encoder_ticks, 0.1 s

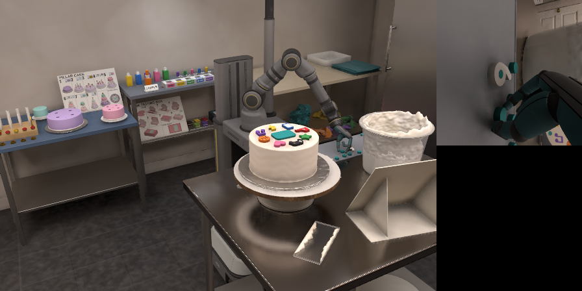R joints -49 35 9 114 -91 44 89, 400 290 16, 29 -45 -84, 84 55 0, 10, tips 12 23 105, 12 56 106, 6 37 62. Torso joints 593. Base. Camera 1787 -978 895, -83 37 -42, 43 90 -4
1496,2449,2150,3343,1012,2544,3056,10,12,23,105,12,56,106,6,37,62,593,0,0,2048

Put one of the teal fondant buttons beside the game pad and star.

1495,2449,2150,3344,1011,2543,3057,4,13,28,105,13,50,106,6,37,62,593,0,0,2048
